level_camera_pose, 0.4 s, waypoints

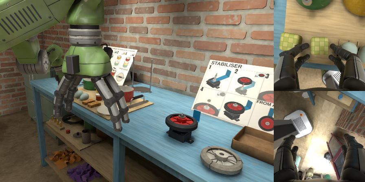R -92 176 382, 2 100 4, 94 -1 -35, 126, tips 18 -74 147, 18 74 147, -18 74 147, -18 -74 147. L -389 366 1116, 21 94 27, 79 0 -62, 57, tips 18 36 147, 18 -36 146, -18 -36 146, -18 36 146. Base. Camera 396, 1 29 96, 100 -4 0
R477544345502600504594499465126t500500500i500500500m500500500r500500500 L403592529521594527579500438057t500500500i500500500m500500500r500500500 B500500500

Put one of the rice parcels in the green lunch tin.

R477544346 L403593529521594527579500438042t500491500i500507500m500506500r500498500
